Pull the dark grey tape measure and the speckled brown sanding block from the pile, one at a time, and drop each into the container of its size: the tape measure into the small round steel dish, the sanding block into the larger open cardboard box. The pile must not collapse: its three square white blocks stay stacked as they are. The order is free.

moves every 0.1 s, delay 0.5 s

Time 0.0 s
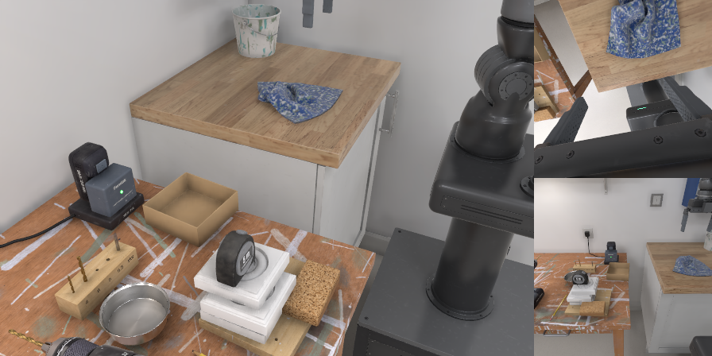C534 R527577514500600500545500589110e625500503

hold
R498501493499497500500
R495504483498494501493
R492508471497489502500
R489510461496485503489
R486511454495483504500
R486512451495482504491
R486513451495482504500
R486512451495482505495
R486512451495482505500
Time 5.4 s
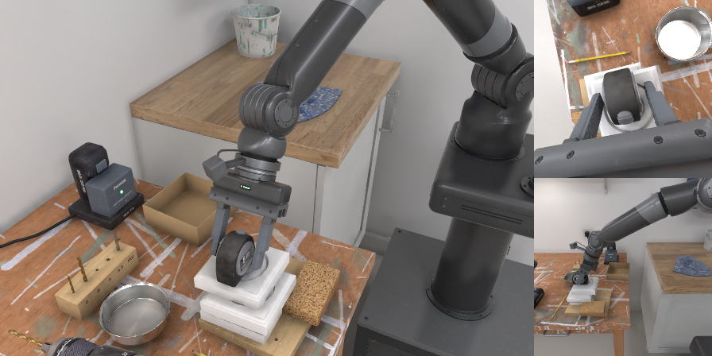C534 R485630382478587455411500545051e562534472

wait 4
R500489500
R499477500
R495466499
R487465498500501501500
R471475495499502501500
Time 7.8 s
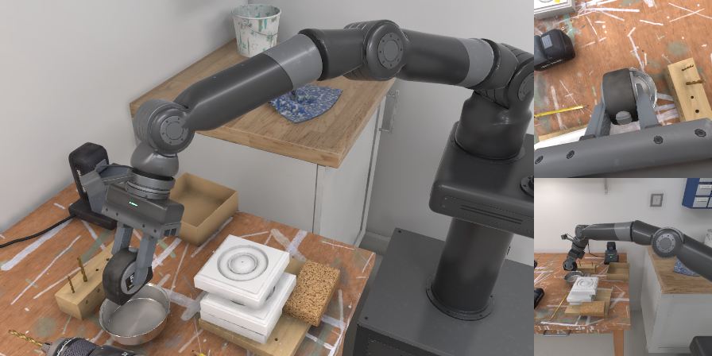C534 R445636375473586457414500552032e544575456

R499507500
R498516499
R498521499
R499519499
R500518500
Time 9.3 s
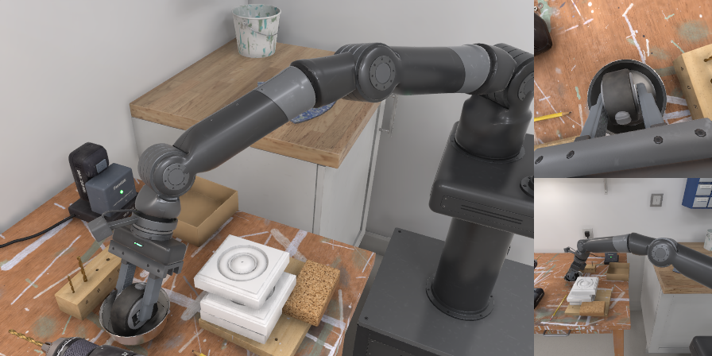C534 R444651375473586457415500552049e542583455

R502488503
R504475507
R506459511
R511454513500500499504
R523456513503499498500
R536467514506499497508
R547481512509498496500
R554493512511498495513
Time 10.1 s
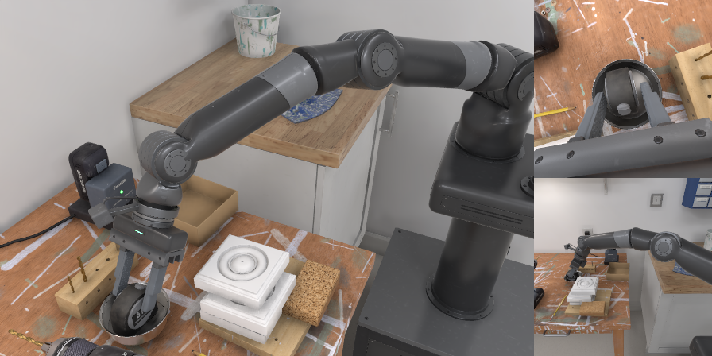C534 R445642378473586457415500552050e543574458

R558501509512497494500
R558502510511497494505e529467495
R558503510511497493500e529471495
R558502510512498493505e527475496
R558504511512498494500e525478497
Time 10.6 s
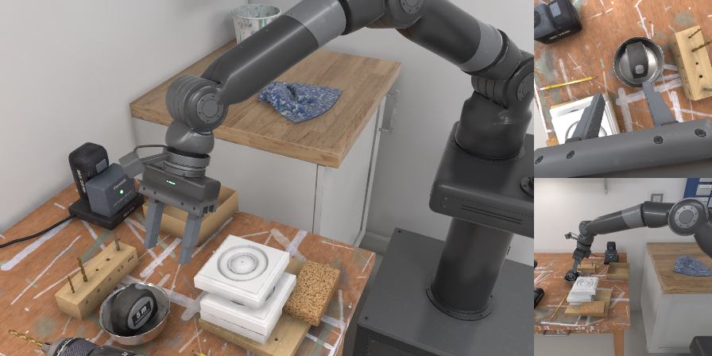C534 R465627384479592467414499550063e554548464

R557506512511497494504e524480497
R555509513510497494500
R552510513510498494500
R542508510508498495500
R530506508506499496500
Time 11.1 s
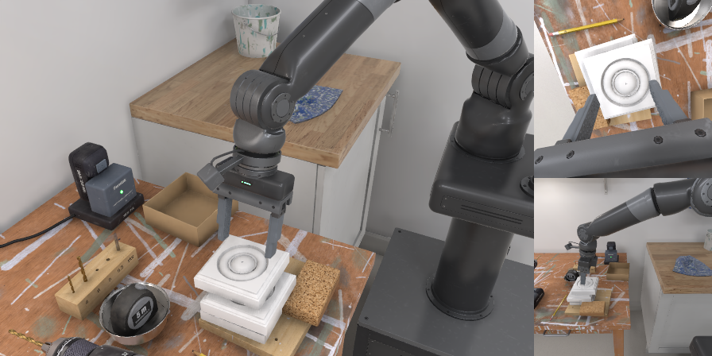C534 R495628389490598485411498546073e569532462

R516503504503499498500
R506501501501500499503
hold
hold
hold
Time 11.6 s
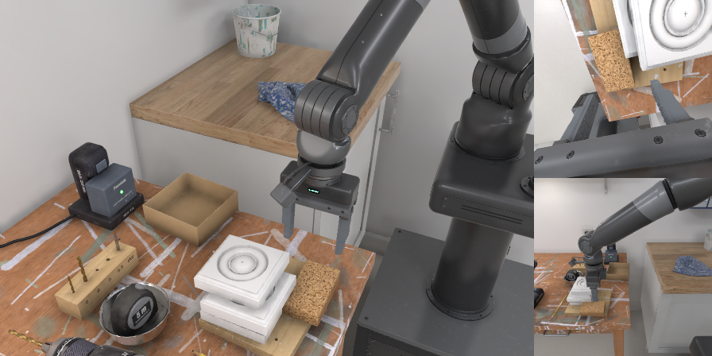C534 R519632395499600499410500543077e578525461

hold
hold
R500510500
R500520500
R501529500500501500500
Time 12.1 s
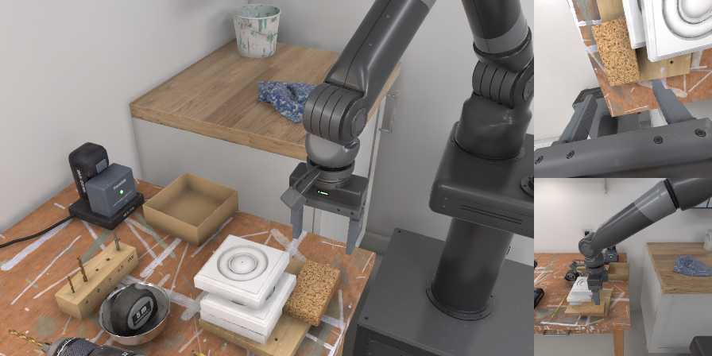C534 R520633395500600500410500543080e579525461

R501531500
R500530500500501500500
R499525500
R500522500
R500519500
R500511500
R500503500
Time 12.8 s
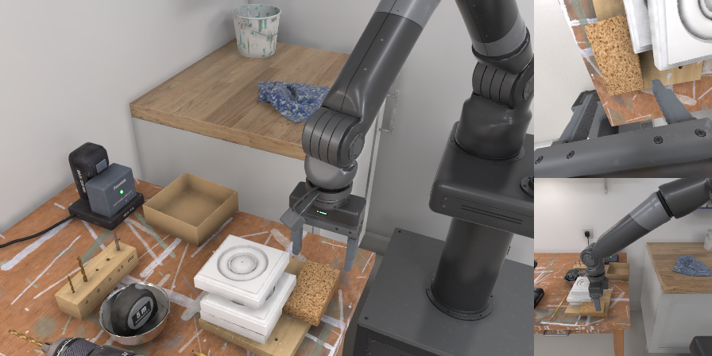C534 R521645395500600500410500544080e575530458

hold
R500500500500500500460
R500500500500500500460
R500500500500500500460
R501499500500500500460
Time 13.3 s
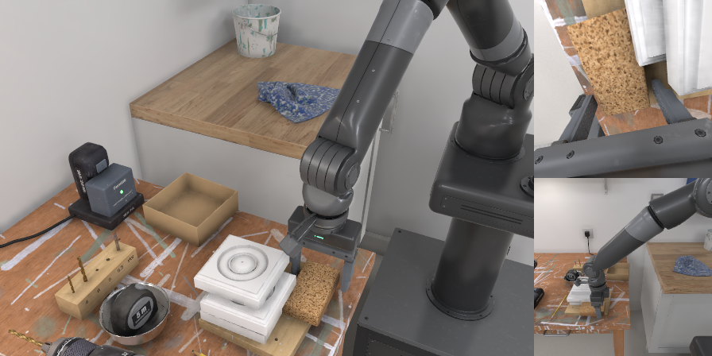C534 R520654395500600500410500544080e572534455

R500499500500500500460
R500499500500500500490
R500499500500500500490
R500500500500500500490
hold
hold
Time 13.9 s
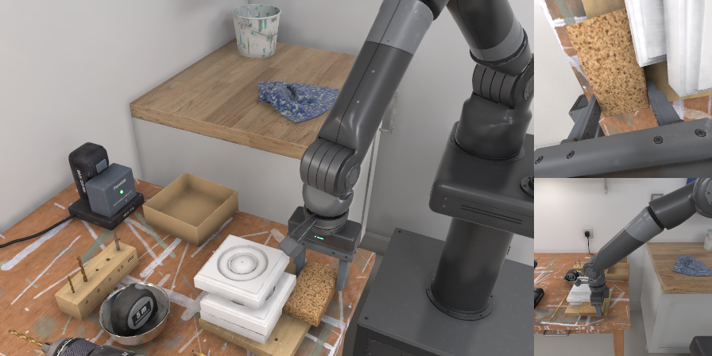C534 R521654395500600500410500544061e572534455

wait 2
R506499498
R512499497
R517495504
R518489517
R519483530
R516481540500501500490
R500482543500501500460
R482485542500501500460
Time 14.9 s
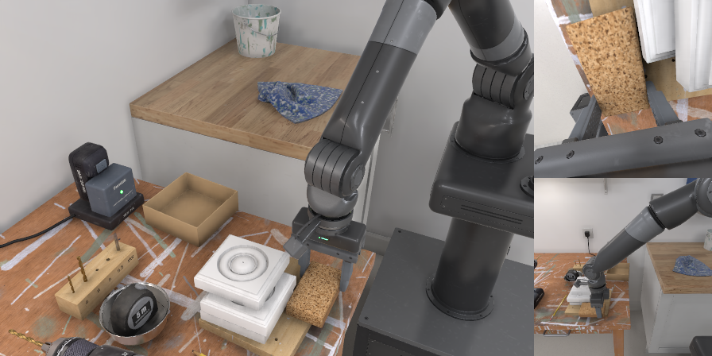C534 R524654394500600500410500544061e574532456

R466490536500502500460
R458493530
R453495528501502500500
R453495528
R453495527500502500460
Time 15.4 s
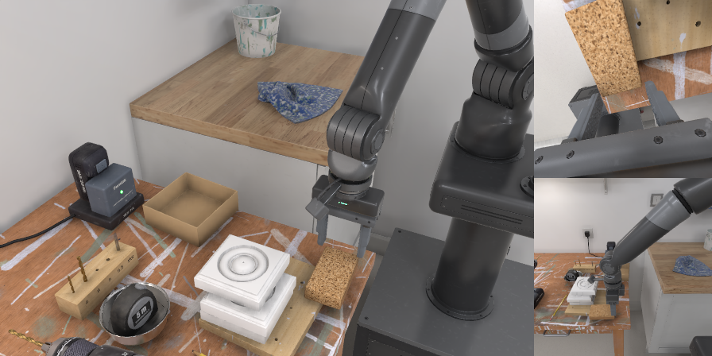C534 R529646412500600500411500545062e581520469

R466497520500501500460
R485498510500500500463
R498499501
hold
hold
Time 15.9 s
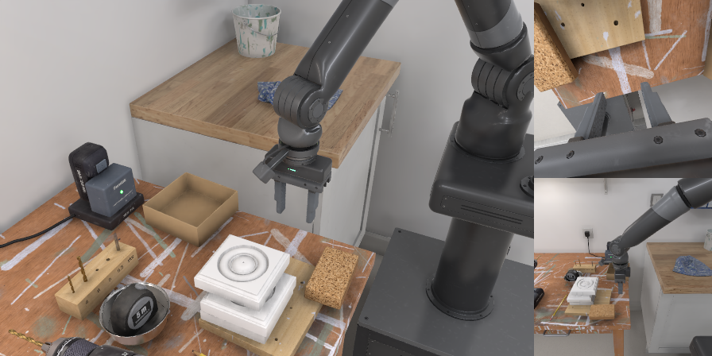C534 R507642428500600500412500548042e571524476

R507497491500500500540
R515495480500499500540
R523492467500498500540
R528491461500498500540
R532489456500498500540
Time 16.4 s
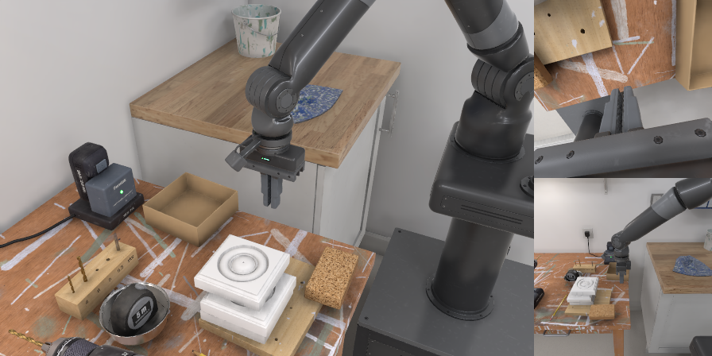C534 R500642432500600500412500548000e570525477

R532489456500498500540
R532489456500497500540
R530490459500497500540
R524492467500498500540
R516495477500499500535
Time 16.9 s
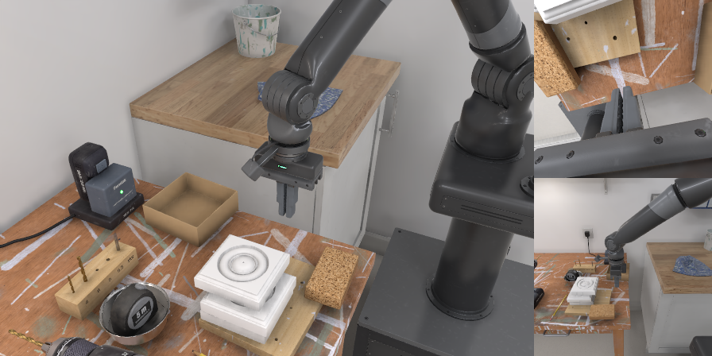C534 R510638418500600500411500546013e575523471

R509497488
hold
hold
hold
R500510500
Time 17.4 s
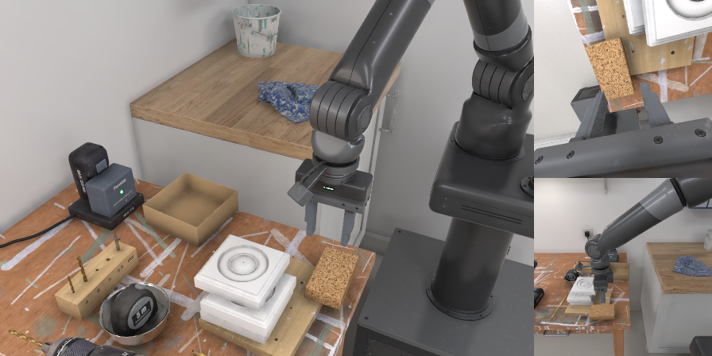C534 R524633397500600500409500542058e580523463

R500520500
R500529501500499500500
R500531501
R501530501
R500525500
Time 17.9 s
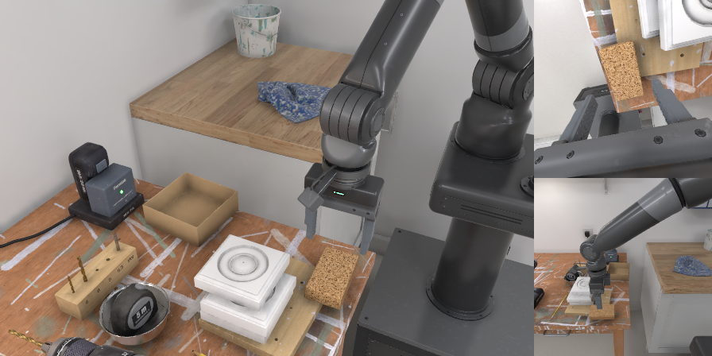C534 R526633395500600500409500542079e580524462

R500522500
R500519500
R500511500
R500503500
hold
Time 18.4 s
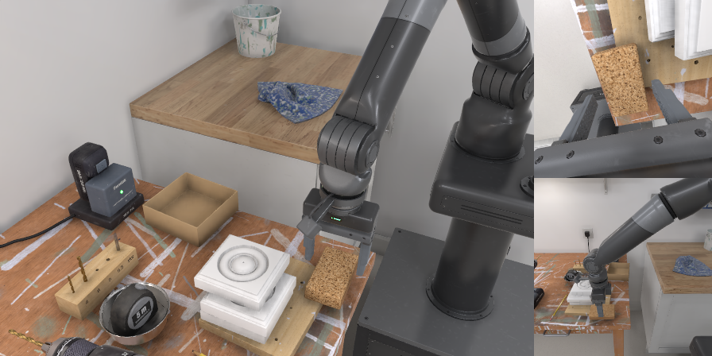C534 R526648395500600500409500541079e575529458

R500499500500500500460
R500500500500500500460
R500500500500500500460
hold
hold
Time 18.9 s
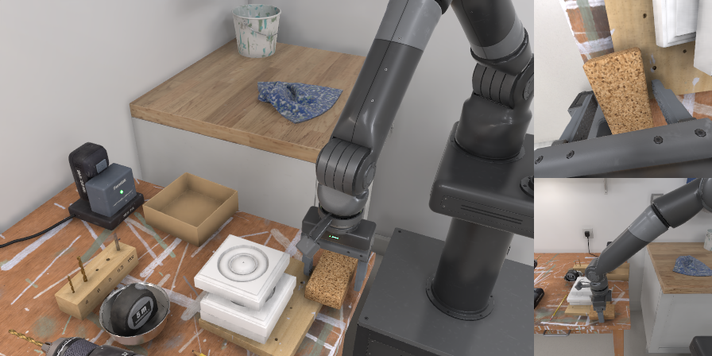C534 R526654395500600500409500541079e574531457

R500500500500500500460
R500500500500500500460
R500500500500500500490
R500500500500500500490
R500500500500500500490
hold
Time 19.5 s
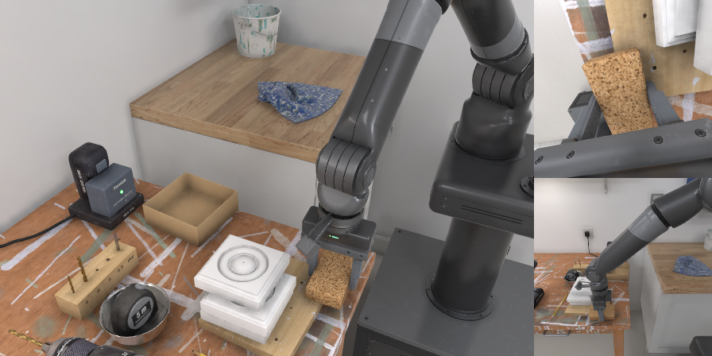C534 R526654395500600500409500541061e574531457

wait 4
R501492508
R500484518
R494480531500501500500
R487483540500502500500
R474486540500502500500
R462489534500502500500
R454491530501503500500
R452492527500503500500
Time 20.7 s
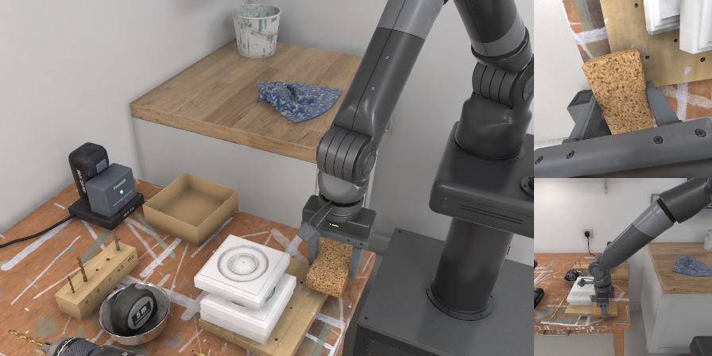C534 R525649402500600500409500542061e576527462

R452493526500502500500
R452493526500502500500
R452494526500502500500e481514507
R452495527500502500500
R452497526500502501500
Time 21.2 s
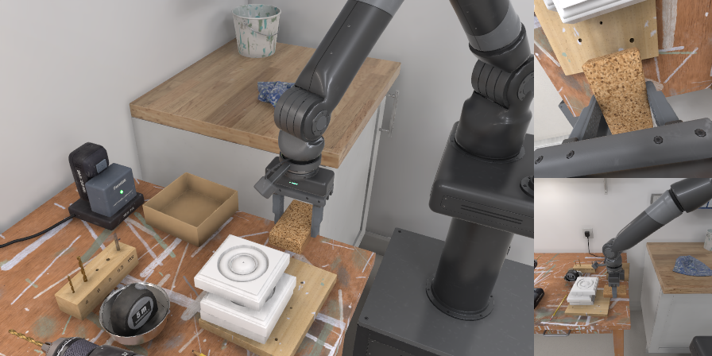C534 R506643420500600500411500546061e570527472

R452498527500503501500
R453499526
R456500524500502500500
R465500519500502500500
R474500514
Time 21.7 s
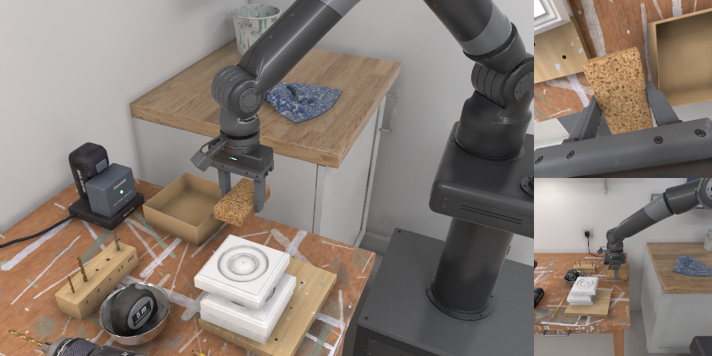C534 R481641435500600500413500549061e559535478

R486499507500501501500
hold
R500499500
hold
R500501500
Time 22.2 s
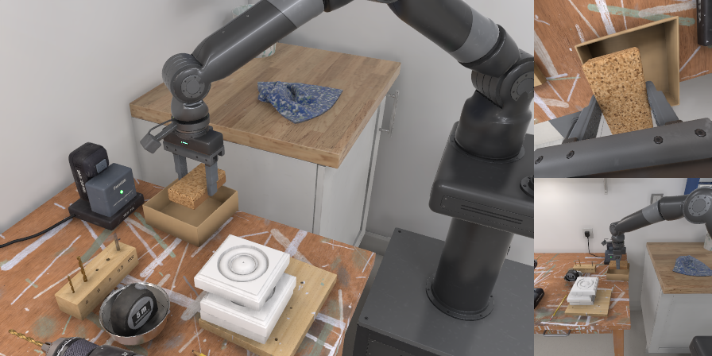C534 R461641446501600500415501552061e549547481

R499511500500499500500
R497523499500498500500
R498530499
R499531500
R500526501
R500520500
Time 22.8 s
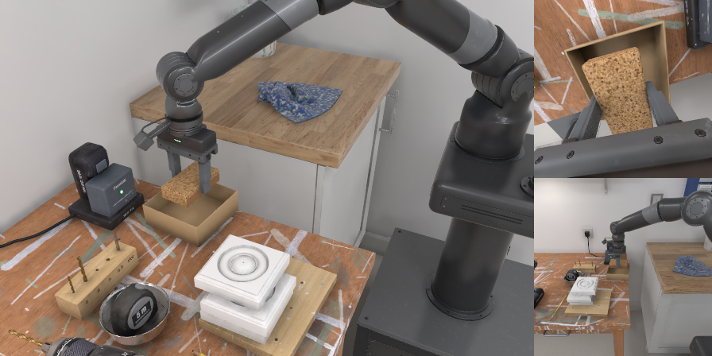C534 R460641447500600500415500552061e548548481

R500510500
hold
hold
hold
R500500500500500500510
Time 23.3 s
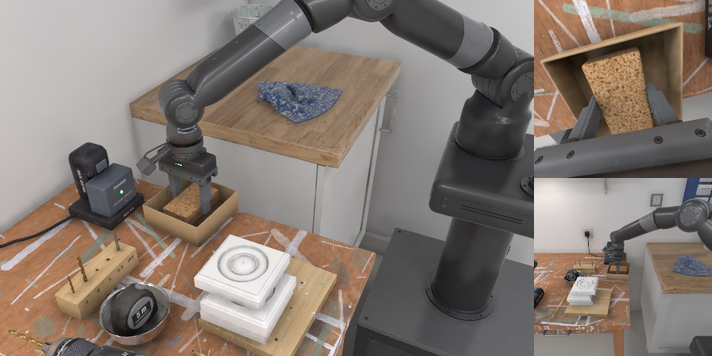C534 R459656447500600500414500551061e544555480

hold
hold
hold
hold
hold
R500493500
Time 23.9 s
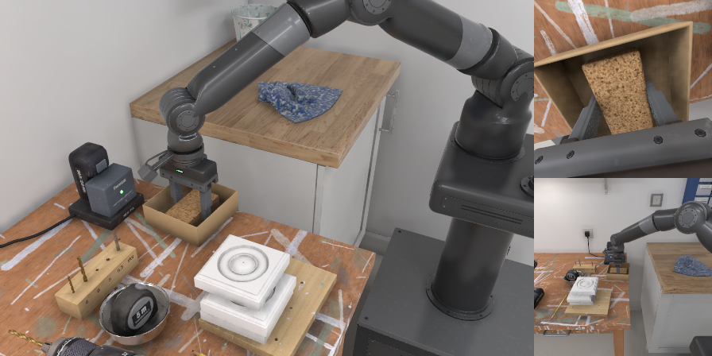C534 R459658447500600500414500551061e544556480

R500482500
R500469500
R500458500
R501451500
R500449500
R500455500
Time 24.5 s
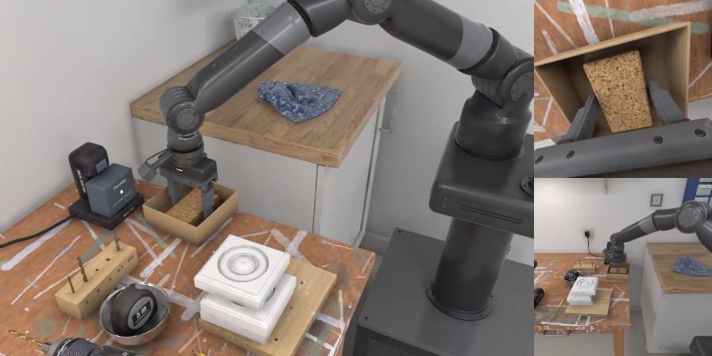C534 R459654447500600500414500551071e544554481

R500465500
R501478500
hold
R500498500
hold
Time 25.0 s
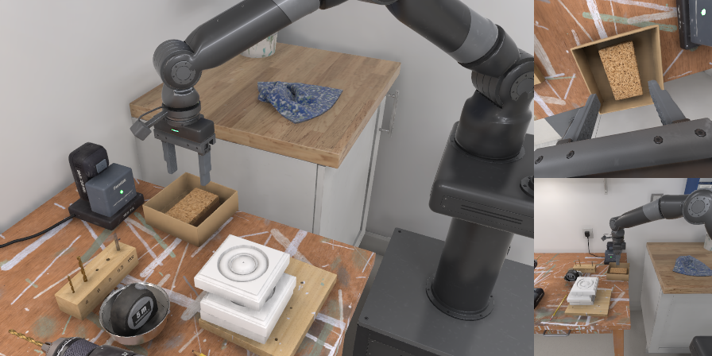C534 R459631447500600500414500551071e550545482

hold
hold
hold
hold
hold
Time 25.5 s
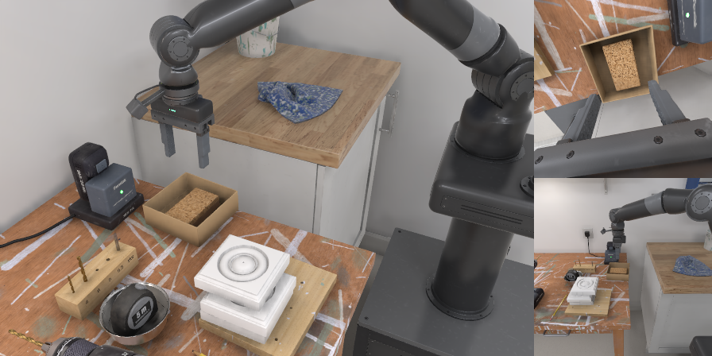C534 R459625447500600500414500551071e551544482

hold
hold
hold
hold
hold
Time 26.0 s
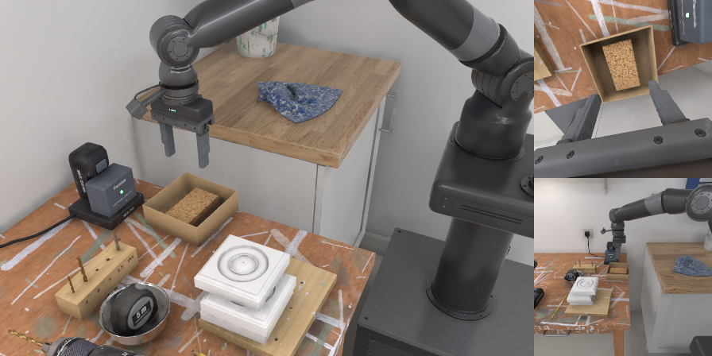C534 R459625447500600500414500551071e551544482

done
